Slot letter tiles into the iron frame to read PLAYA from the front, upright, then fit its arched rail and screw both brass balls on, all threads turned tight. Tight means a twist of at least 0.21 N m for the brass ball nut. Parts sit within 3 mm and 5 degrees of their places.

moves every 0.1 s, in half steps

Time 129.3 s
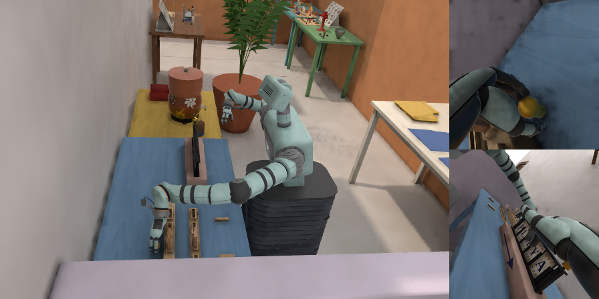C533 R526747683487585448479447418000t554580567i519568588m504571593e601745735 L461769484500600501504499600039t513486605i518435605m503435605e535709499

Lt500495500i500505500m500505500
Lt500496500i500506500m500505500
Lt500496500i500506500m500505500
Lt500496500i500506500m500505500
Lt500496500i499500500m500505500
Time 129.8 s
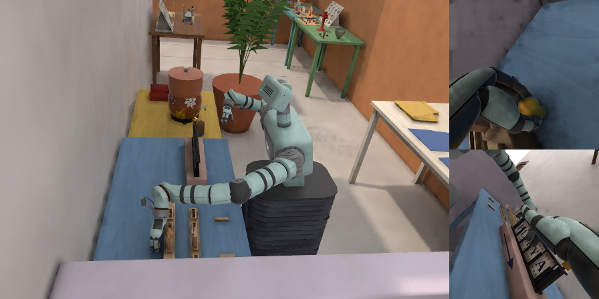C533 R526747683487585448479447418000t554580567i519568588m504571593e601745735 L461769483500600501504499600026t513481605i518442606m503442605e535709499

L502498501t500499500i500502500m500501500
Lt500491498i500507498m501502499
Lt501483495i500513496m501505497
Lt502478493i499515495m501507497
L502494499
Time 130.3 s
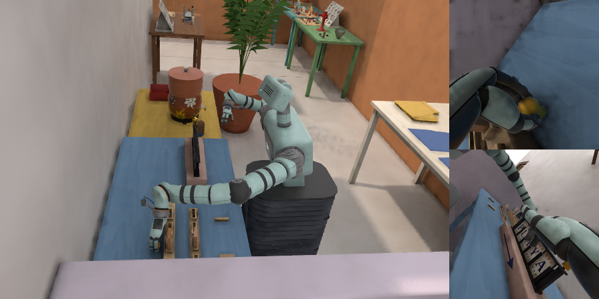C533 R526747683487585448479447418000t554580567i519568588m504571593e601746735 L461770484500600501504499600023t513479604i518444605m504443605e535709499

L502476499t502479493i499515495m500508497
L501454502
L501434511
L502420523
L502436552
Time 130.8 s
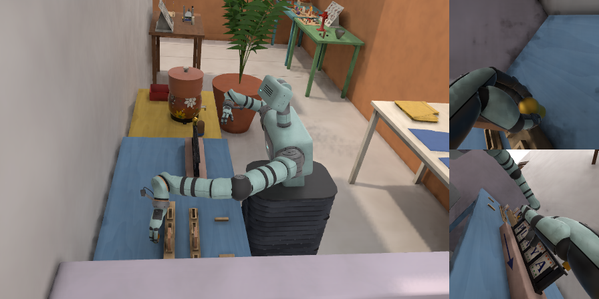C533 R526746683487585448479447418000t554580567i519568588m504571593e601745735 L460756486500600501504499600023t513479604i519444605m503443605e536703499

L503460578500504500500e486472521
L517478588500512500500e497472510
L534488586500520500500
L545494582501526498500
L550496574501530498500
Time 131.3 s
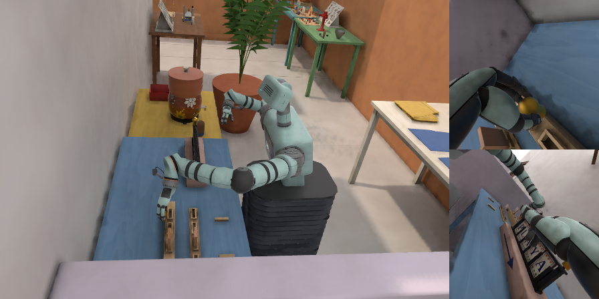C533 R526747683487585448479447418000t554580567i519568588m504571593e601745735 L466751509499600500518500598023t513479604i519444605m503444605e537696499

L542498558501524498500
L530498540502516499500
L517498521502508499500
hold
hold
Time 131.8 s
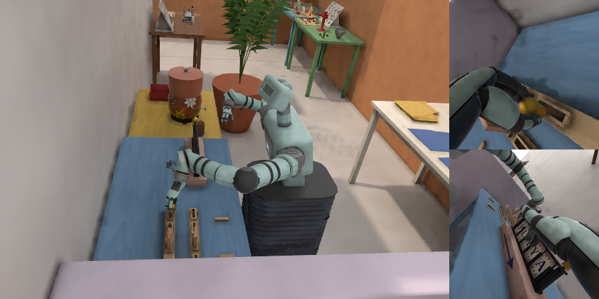C533 R526747683487585448479447418000t554580567i519568588m504571593e601745735 L472751519500600500531500595023t513479604i519444605m503444605e540694497

hold
R504494499 L502492501
R504486499e496492501 L502482501e501488504
R504474501499500502500e496480501 L504472499499500502500e504474507
R504464501e497468503 L504460499e506462510
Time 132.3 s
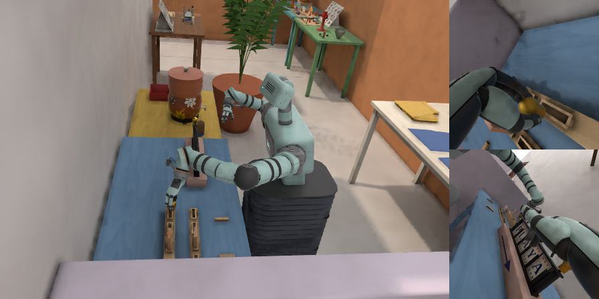C533 R526743683487584448479446418000t554580567i519568588m504571593e601743736 L472747519499600500531500595023t513479604i519444605m503444605e541691498

R504456499e495462505 L506452500e505458512
R504448499e492458506 L504446499e507454512
R502452499e495458505 L502452499e505458512
R501458498e495460503 L502458501e505460512
R502458501e497460503 L500458500e505460512
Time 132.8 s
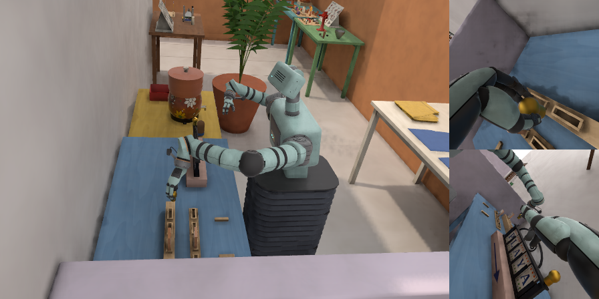C533 R526730683487584448479446418000t554580567i519568588m504571593e601732737 L473734519500600500531500595023t513479604i519444605m503444605e543678501

R502460501e497462503 L502460499t503479493m500507498e506464510
R502464499e498464501 L502464499e504466509
R502460499e498462501 L502460499e506464510
R502456499e497460503 L502456499e506462510
R502460499e497462503 L502458499e504464509
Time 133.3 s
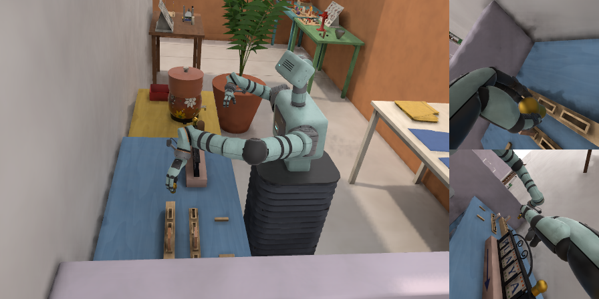C533 R526719683487584448479446418000t554580567i519568588m504571593e601721737 L473723519500600500531500595022t514479604i519444605m503444605e544667503

R502466501e498466501 L502466499e504470509
R502462501e498464501 L502464501e504470509
R502462499e498464501 L502462501e504468509
R502466499e498466501 L502464499e502468507
R502466499e496468501 L502468499e502472507
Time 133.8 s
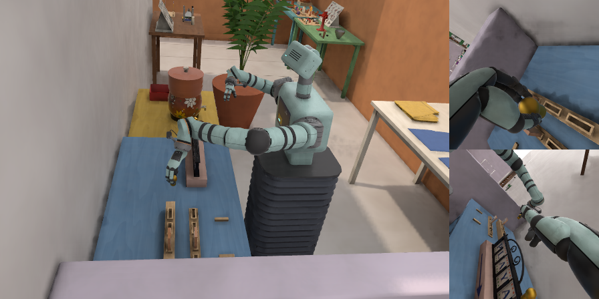C533 R526710683487584448479446418000t554580567i519568588m504571593e601711738 L473714519500600500531500595022t514479604i519444605m503444605e545658505

R502464499e496466501 L502464499e502472507
R502464499e496464501 L502462499e502470507
R502466499e498466499 L502466499e502470507
R502464499e496464499 L502466499e500470508
R502462499e496460501 L502464499e500468508
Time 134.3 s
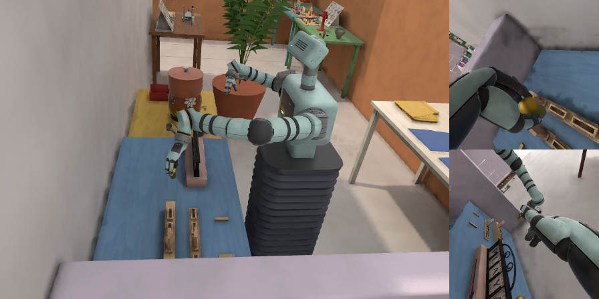C533 R526700683487584448479446418000t554580567i519568588m504571593e601701738 L472705519500600500531500595022t514479604i519444605m503444605e546649507

R502466499e498464499 L502468499e500470506
R502476501e499470498 L502476499e498478506
R500486500e499482498 L502486499
Re496494499
R502498499
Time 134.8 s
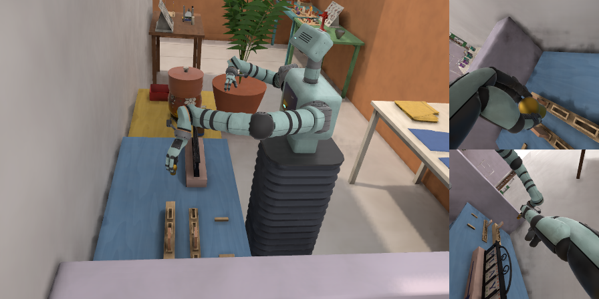C533 R526697683487584448479446418000t554580567i519568588m504571593e601695738 L473701519500600500531500595022t514479604i519444605m503444605e547644508

hold
L502492499500500500500
hold
Rt502498501i500501502
Rt509484511i500505510m500502503
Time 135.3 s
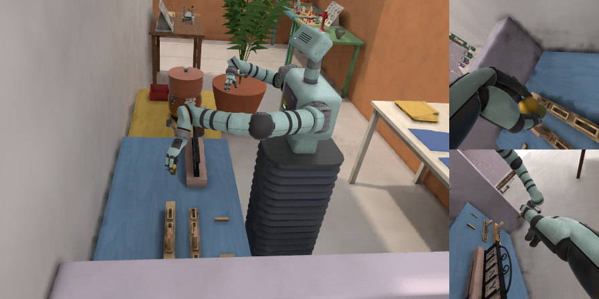C533 R526697683487584448479446418000t555579568i519568589m504571593e601695738 L472701519500600500531500595022t514479604i519444605m503444605e547644508

Rt506457527i499513516m500508508
Rt484434535i499515514m500513510
Rt453427527i499512507m500513508 L502496501
Rt457447513
Rt471471501i499504499m500506502
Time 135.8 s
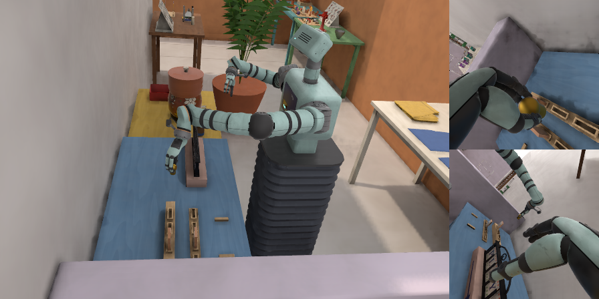C533 R526697683487584448479446418076t523498606i518587605m504587605e601695738 L472701519500600500531500595022t514479604i519444605m503444605e546644508

Rt490487497
Rt493494498
R503496497502498499500t495501500i500499500m500498500
R491502493508490500500t496508501i500493501m500492500 L508498515500506500500
R478508490514480502500t498514501i500489500m500488500 L515504535500512500500
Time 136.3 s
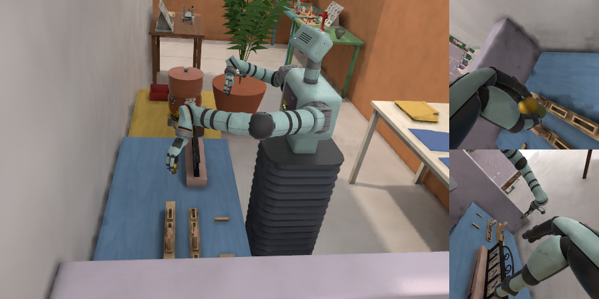C533 R524698682490587451484450415075t513495605i517581607m504585605e598694738 L473702521500600500534500594022t514479604i519444605m503444605e546644508

R468510487518474501500t499513500m500488500 L520510560500516500500
R466512486521472500500t500510500m500488500 L526514582500522500500
R466514486520472502500t500509500i501494499m500488500 L530516592501524498500
R469512485520472504500i500496500m500495500 L531516594501526498500
R469512485520472504500i500495500m500495500 L534514593502526501500
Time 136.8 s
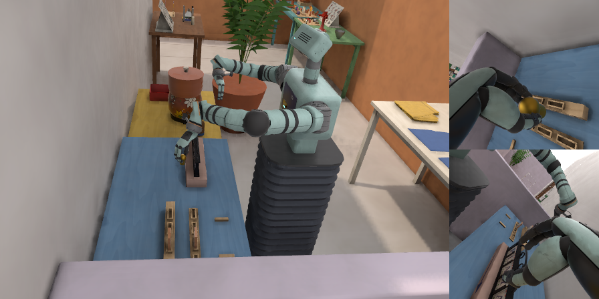C533 R514703679500594467510467406047t513511605i518571605m504569605e578686739 L480707545500600500554500584022t514479604i519444605m503444605e544644512

R467514484520470504500t500499500i500499500m499500500 L534514593502526501500
R467514484520470504500t500504500i500496500m500497500 L532516592501526498500
R465512484517470505500t500500499i500499500m500499500 L530518592501526498500t501479493m501508497
R465514484515470504500t500503500i500497500m500498500 L530516592502526501500
R466516482515470504500t500499500 L532516592502526501500
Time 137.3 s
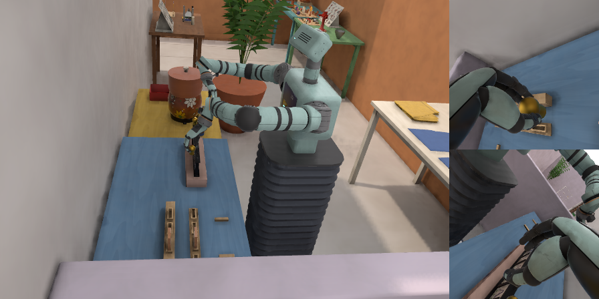C533 R504708675505599484539483409042t513513605i518568605m504567605e557683731 L488713572500600500573500568022t513479604i519444605m504444605e538646522

R466516482515468506500 L533520590500524500500
R466514482513468506500t500499500 L530524583500522500500
R466514482511468505500 L521536558502516499500e488536536
R463516483509466507500m500501500 L513548529502510499500e493548519
R462518481509466507500 L508548509
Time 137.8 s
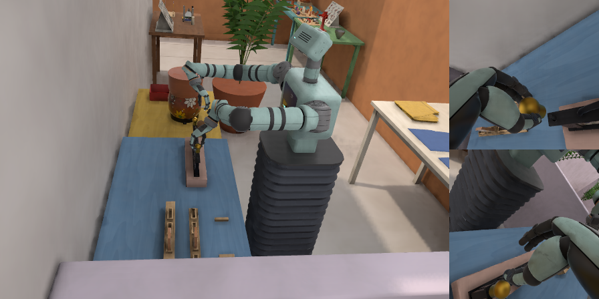C533 R493714672504600495567494426042t513512605i518567605m503566605e541681718 L493724589501600500583499556023t513479604i519444605m504444605e533654534

R464518481509466507500 L504542499
R467514484506468508500e457484453 L502524499
R471514485505472505500e463480456
R484506491505482505500e475486470
hold
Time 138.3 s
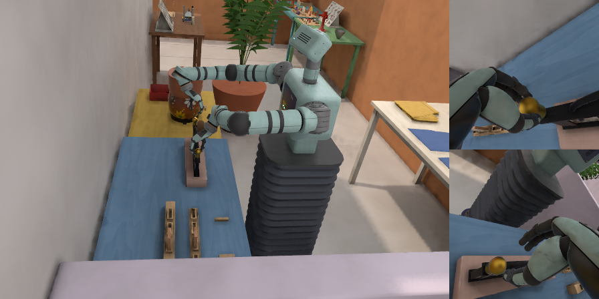C533 R485718668500600501583500444043t513512605i518567605m503567605e531677706 L493729589501600500583499556022t513479604i519444605m504444605e533658535

R502496499
R504498499500500500500
hold
hold
hold
L503496497
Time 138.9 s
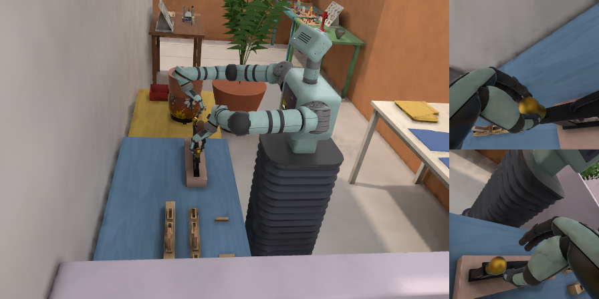C533 R485719668500600501583500444043t513512605i518567605m503567605e531677706 L493729589501600500583499556022t513479604i519444605m504444605e533658535

hold
R505496495 L503494497
L503494497
L503496497
hold
hold
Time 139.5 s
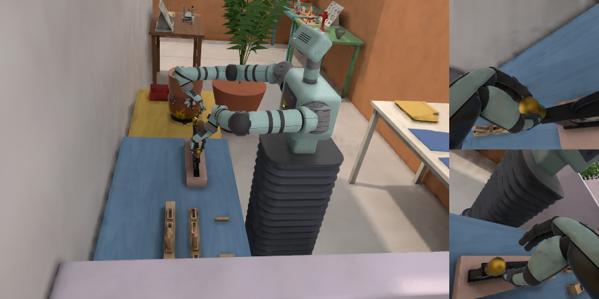C533 R485719668500600501583500444043t513512605i518567605m503567605e531677706 L493729588501600500583499556022t513479604i519444605m504444605e533658534

R502514499 L502502499
R502534501 L502506499
R502542501 L501506498
R502542499 L501502498
R502536499 L503500497
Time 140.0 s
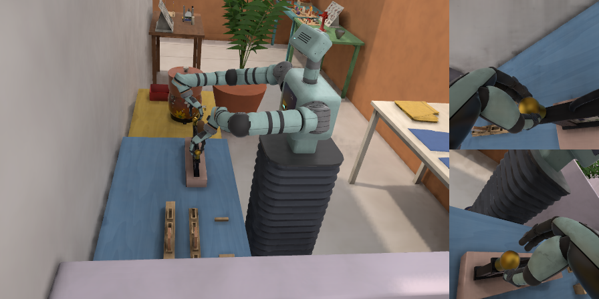C533 R485729668500600500583500444043t513512605i518567605m503567605e531683704 L493731588501600500583499556022t513479604i519444605m504444605e533660535

R504528499 L505500497
R505514497 L502500499
L499498498
hold
L504496495499500502500
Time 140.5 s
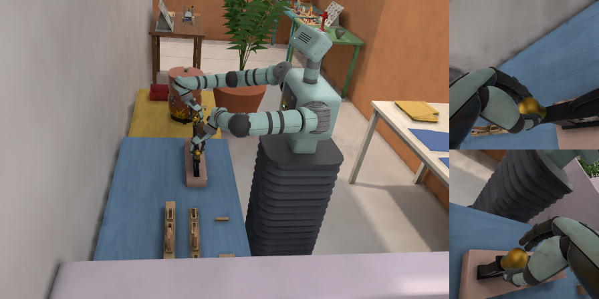C533 R485732668500600500583500444043t513512605i518567605m503567605e532686703 L493731588501600500583499556023t513479604i519444605m504444605e533660535

hold
L505496497
L506496500
L504496501
L501498502
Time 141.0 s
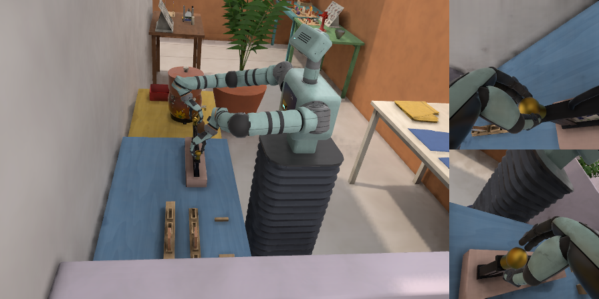C533 R485732668500600501583500444043t513512605i518567605m503567605e532685703 L493731589500600500583500556023t513479604i519444605m504444605e533660535

hold
L500496500
L499496498
L501496496
L504496495
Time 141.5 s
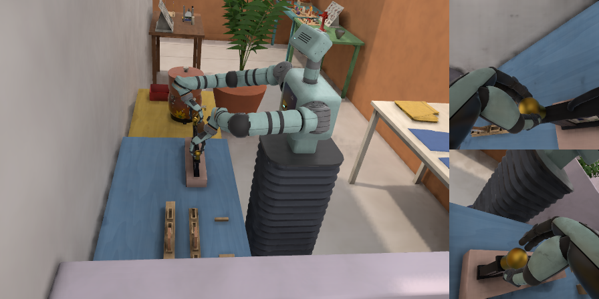C533 R485732668500600500583500444043t513512605i518567605m503567605e532685703 L493731589500600500583500556023t513479604i519444605m504444605e533660535

L503498497
L503500497
hold
hold
L502496499t503478493i498514496
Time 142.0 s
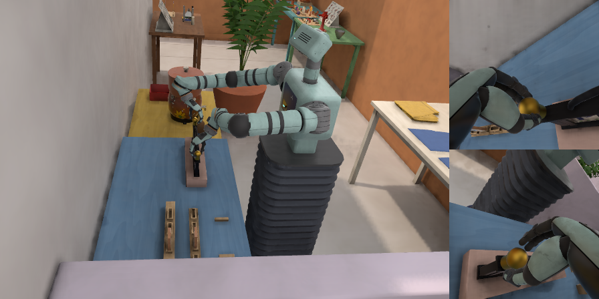C533 R485732668500600500583500444043t513512605i518567605m503567605e532685703 L493732588500600500583500556023t513479604i519444605m504444605e533661535

hold
hold
hold
R502498499500502500500t500505500i500495500m500495500 L505498497500502500500
R501498498500506500500 L505500497500504500500
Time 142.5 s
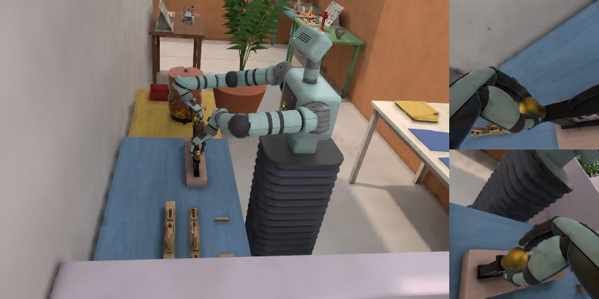C533 R485733668500600500582500443038t513514605i518565605m503565605e532686703 L493732588500600500584500555023t514479604i517444605m504444605e533661535

R501496498500508500500t500505500i500495500m500495500 L505502497500508500500t501479493m500507497
R502496499500514500500t500505500i500495500m500495500 L505500497500516500500
R502496499499532502500t500504500i500495500m500495500 L503498497500534500500
R505496497499554502500t500504500i500495500m500495500 L505498497502552501500
R505496497500578500500t500505500i500499500m500495500 L505498495502572501500t499480493m501506498
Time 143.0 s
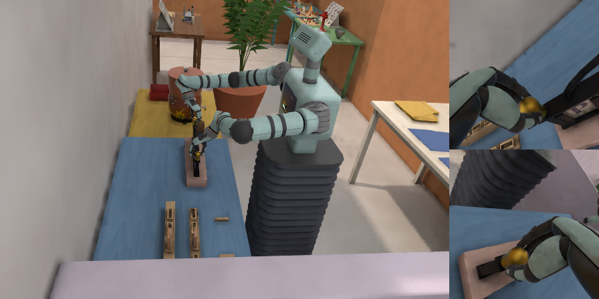C533 R485733668500600501558501419026t512519605i518558606m503557605e536688708 L493733588500600500597500525022t516479604i517443606m503445605e535662528

R502496499500596500500t500500499m500495500e559534550 L503498497500590500500e525502432
R502496499500604500500t501503500i500498500m500499500 L503498497500596500500t497480494i500515495
R502496499498606501500t501510498i500492499m500498499 L505498495502596501500
R502498499499604502500t502518495i500488497m500495497 L505500495502596499500
R504498499499602502500t503522493i499486495m500493496 L505500495501594498500e502454494
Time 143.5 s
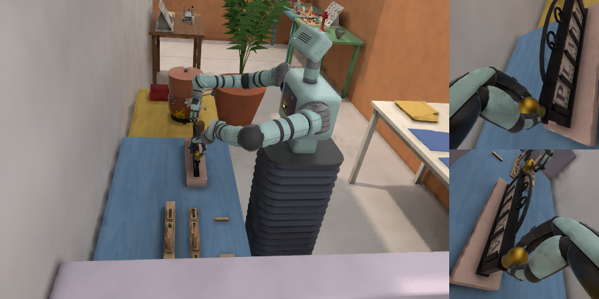C533 R485733669501600502464502407023t512521604i518557606m503556605e553694723 L493733589501600499579499439023t513478604i517442606m503443605e542660514

R504496499498588501500m500493497e545510525 L504500495502580499500
R503496497498574501500t504521494i499485496m501492498 L500498494502566501500
R503496497499570502500i499484496 L499498496499562502500e504546493
R503496497500582500500 L499498496500574500500
R504496495501596498500e501528482 L502498494501588498500
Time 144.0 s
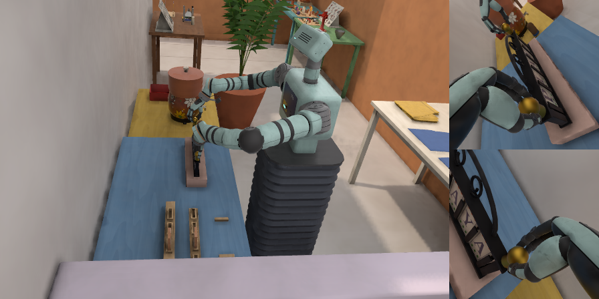C533 R485733669501600500408501460023t512522604i518558606m504556606e561697727 L493733588500600499520499402023t513478604i517443605m504443605e542663514

R503498497502604501500 L501498496502596499500
R505496497502606501500 L501498498502598499500
R505496497502602501500 L501498498502596501500
R503496497502594501500 L501496498500596500500e476534599
R503496497502572501500 L502496499500594500500e479534610
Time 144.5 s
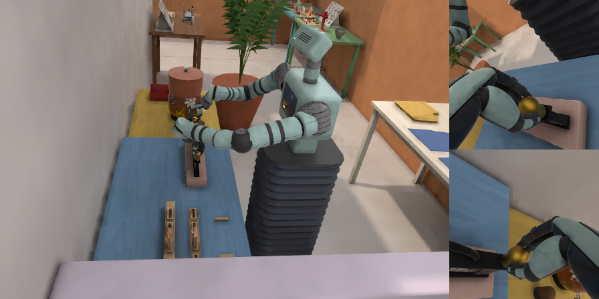C533 R485733669500600499414501551023t513521605i518558606m504556606e555708712 L493733588500600501434501425023t513478604i517442605m503443605e536675532

R503496497502548501500 L502496501500590500500e486520617
R503496497502526499500 L502496501498574501500
R503496497502508499500 L504496499498550501500
L504496499498526501500
Rt502516496i500487496m500494498 L502496499500510500500
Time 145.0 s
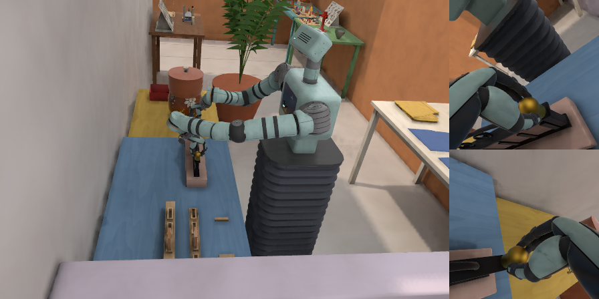C533 R485733669500600500423500564023t513521605i518558606m504556606e553713704 L493733588500600500406500466023t513478604i517443605m504443605e534677552

Rt502514496i500488496 L502496499500502500500
Rt502516495i499486495m500493497
Rt502519494i499484495m500492497
Rt502520494
Le498492506
Rt502517495i499486496m500493497 Lt500484495i500513496
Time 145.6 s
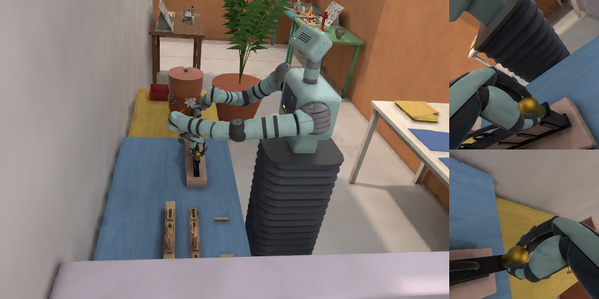C533 R485733669500600500423500564022t512521604i519557606m503556606e553713704 L493733588500600500406500466023t513478604i517443605m504443605e534676552

R503496497500496500500t501507499i499494499m500497499 L504496499500498500500t500493498i500505499m500503499
R503496497500492500500t500499500i499500500m500501500 L504496499500492500500t500501500i500499500m500499500
R503496497500474500500t500499500i500501500 L502496499500472500500t500501500
R503496497500450500500t500498500i500502500m500502500 L502496499500450500500t500501500i499498500m500498500
R502498499500428500500t500498500i500502500m500502500 L503496497501428502500t500502500i499498500m500498500
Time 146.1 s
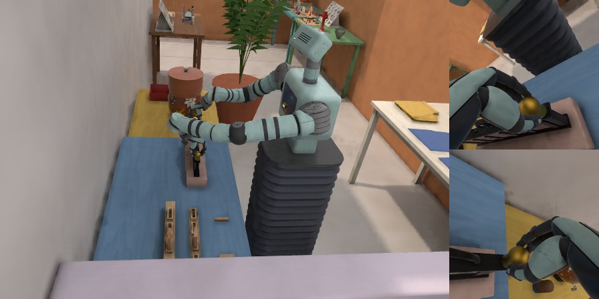C533 R485733668500600500412500547027t513519605i518560606m503558606e554708711 L493733589500600499415500447027t513481604i518440606m503442605e534677545

R502498499500412500500t500496500i500504500m500505500 L505498497501412502500t500503500i500496500m500496500
R504496499498404499500i500503500m501505500 L505496497502404501500t500503500
R504494499498404499500t500498500i500501500m501503500 L503496497502404499500i500499500
R502494501498404501500e514466531 L503498497502404501500
R499498502498404499500 L503498497502404501500e537504429
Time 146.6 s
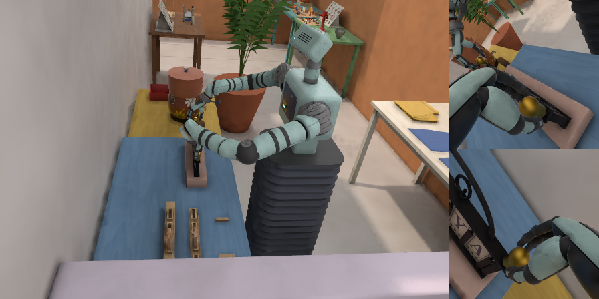C533 R485733668501600501408501460034t513516605i518563606m504563606e561696727 L493733588500600498489498401033t513484604i517437606m503438605e542680519

R499498502498404499500 L502498499502404501500
R500496500498404499500e474490490 L502498499502404501500
R500496500498404499500 L504496499502404501500
R501496498498404499500 L504496499501406502500e507506491
R503496497498404499500 L502496501501406502500
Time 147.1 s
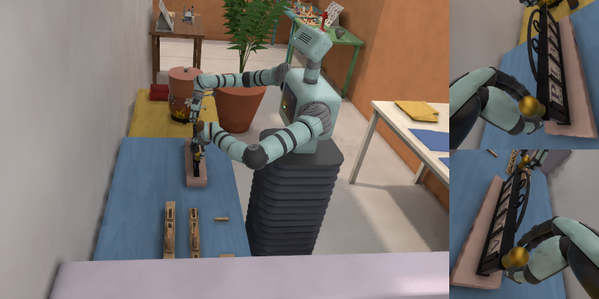C533 R485733669500600501477501403034t513516605i518562606m504563606e553693723 L493733588501600499572499431033t513484604i517438606m503438605e547678509

R503496497498404499500 L502498501501404502500
R502496499501404498500 L502496501499402502500
R502496499502402499500 L502496499499402502500
R501494496502402501500 L502498499498404501500
R501494496500404500500 L502498499498404499500e472512577
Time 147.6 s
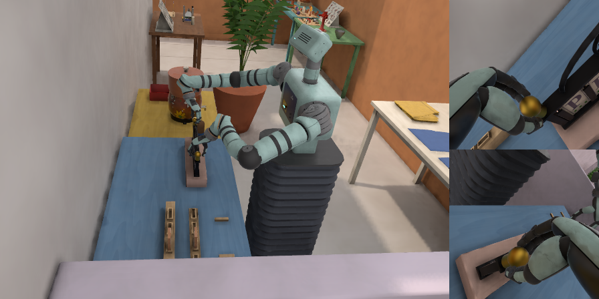C533 R485733668500600500564500423034t513516605i518562606m504563606e536687709 L493733588500600501599500517033t513484604i517438606m503438605e543685521

R502496499502406501500 L502496501498406499500
R502496499502408501500e457462446 L504496501496410501500
R502496499502434499500 L504496499496436501500
R502494499502464499500e483478479 L505496504496466499500e486480535
R505494497502478501500 L517502528499486496500e465404544
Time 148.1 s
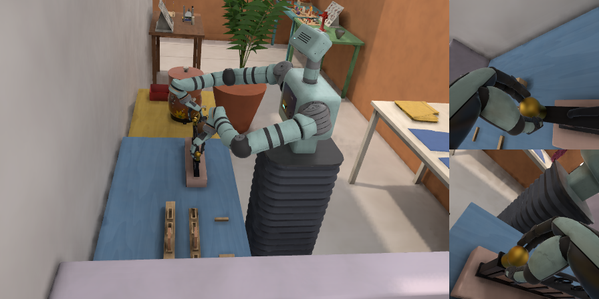C533 R485733668500600500598500481034t513516605i518562606m504563606e527680698 L493733589500600500566500575033t513484604i517438606m503438605e537683537

R505496497502482501500 L512502510499486498500e455306564
R502496501500488500500 L495490480500484500500i500505499m500505499e476336549
Re495494495 L493482481500490500500e498430520
L500490494
hold
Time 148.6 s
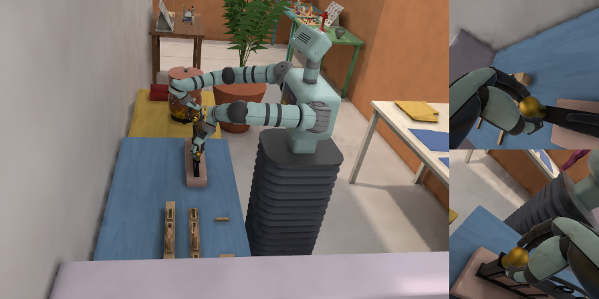C533 R485733669500600500599500489034t513516605i518562606m504563606e526678697 L493732589500600500559500581033t513484604i517438605m503438605e531653546

L502498494500500500500i500499500
Lm500499500
Rt500506500i499493500m500494500 Lt500496500i500504500m500505500
R504498501500502500500i499492500 L504498501500502500500t500495500
R504498499500506500500t500506500i500492499m500494499e499494498 L504498501500506500500t500495500m500505500
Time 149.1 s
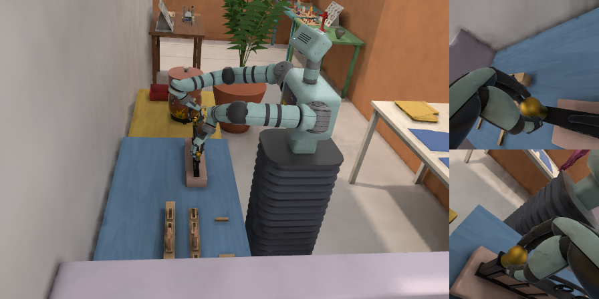C533 R485733668500600500599500489027t512519605i518559606m504558606e526678697 L493733588500600500560500580028t513482604i517441605m503442605e531654546

R504496499500510500500t500501500i500498499m500494499e498492499 L502498499500510500500t500501500i500504500m500505500
R502496499499520502500m500494500e500496506 L501498498500520500500i500499500m500505500
R501498498500538500500t501508498i500492498m500498499 L502498499502538501500t500496500i500501500m500501500
R502498499500558500500t502516496i499487497m500496498 L502498499502558501500t501487498i500506499m501502499
R502498499500578500500t503522493i499482495m500494497e529520544 L502498501500578500500t501482496i500510498m501504498
